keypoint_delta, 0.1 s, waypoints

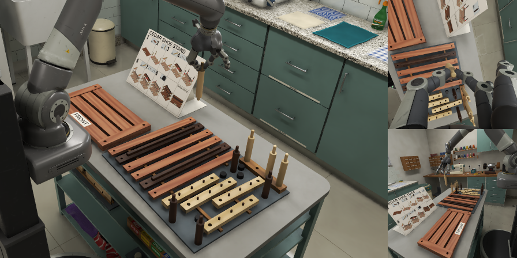R 89 751 1442, -3 95 31, 91 -11 41, 5, tips 0 -15 175, 30 108 170, 0 13 178, -30 96 176. Base. Camera 1131, 4 59 81, 100 -8 0

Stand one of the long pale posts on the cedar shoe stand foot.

R420502559503500501494501497t500521490i500500500m500467482r500500500 B500500500
